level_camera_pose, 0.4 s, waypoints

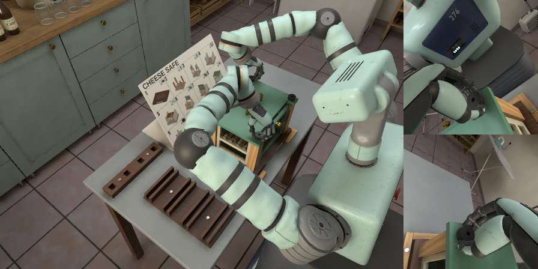R 184 707 892, 0 100 0, 96 0 27, 20, tips 11 23 104, 20 56 105, 5 55 105. L 177 705 605, 1 100 1, -87 0 49, 20, tips 14 -23 104, 20 -55 105, 5 -57 105. Base. Camera 917, 0 76 65, 100 0 0
R546677473500600500596500527020t500500500i500500500m500500500 L544676401501600501413500549020t500500500i500500500m500500500 B500500500

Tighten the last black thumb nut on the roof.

R546677474500600500581500442005t503514497i499493499m500491497 L545676402500600500485500599005t499487496i499506498m499507498
